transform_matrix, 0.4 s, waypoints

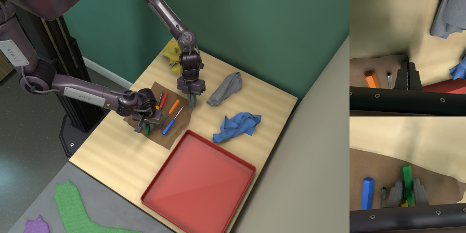R 419 -62 815, -1 0 -100, -94 -34 1, 19. L 519 122 824, 32 -31 -89, 94 -1 34, 2. Base. Camera 799 -510 1957, -24 42 -88, 85 53 2
right matrix: 0.337 -0.942 -0.006 0.419 -0.942 -0.337 0.001 -0.062 -0.002 0.005 -1.000 0.815; gripper: 0.019
left matrix: 0.112 0.940 0.322 0.519 0.950 -0.007 -0.312 0.122 -0.291 0.341 -0.894 0.824; gripper: 0.002
base: 0.000 0.000 0.000

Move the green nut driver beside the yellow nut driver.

right matrix: 0.345 -0.939 -0.007 0.419 -0.939 -0.345 0.000 -0.064 -0.002 0.006 -1.000 0.815; gripper: 0.010
left matrix: 0.112 0.940 0.323 0.519 0.950 -0.006 -0.311 0.122 -0.291 0.342 -0.894 0.824; gripper: 0.000
